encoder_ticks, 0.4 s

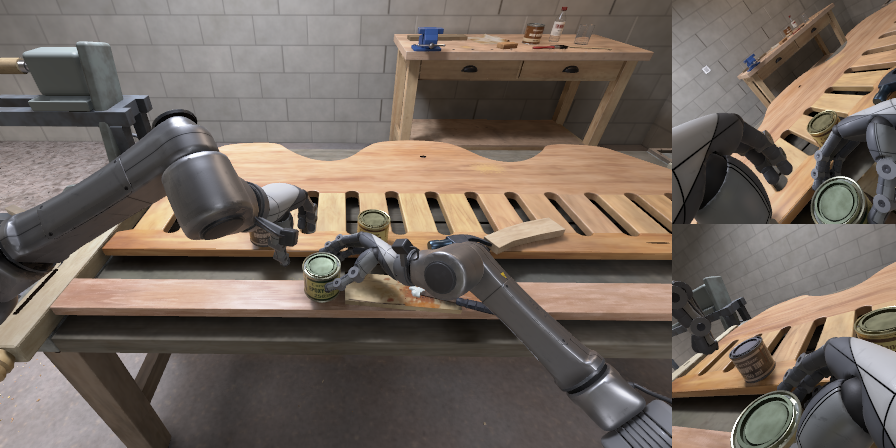R joints 33 31 -28 96 -117 43 -129, 626 20 101, -6 86 -51, 100 8 1, 70, tips 12 9 134, 25 95 135, 7 95 135, -11 93 131. L joints 58 48 -37 119 -135 82 -132, 599 74 193, 22 -9 -97, -91 33 -23, 63, tips 12 -10 134, 26 -89 135, 7 -90 135, -11 -43 71. Torso joints 619. Camera 142 2 577, 80 1 -61, 1 -100 0
2423,2403,1726,3145,721,2543,578,70,12,9,134,25,95,135,7,95,135,-11,93,131,2709,2588,1629,3400,517,2985,542,63,12,-10,134,26,-89,135,7,-90,135,-11,-43,71,619

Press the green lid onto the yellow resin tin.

2442,2488,1773,3177,817,2585,571,90,10,-2,134,25,103,135,7,105,135,-11,104,131,2579,2725,1719,3594,414,2871,617,60,12,-12,134,26,-88,135,7,-90,135,-11,-43,71,619
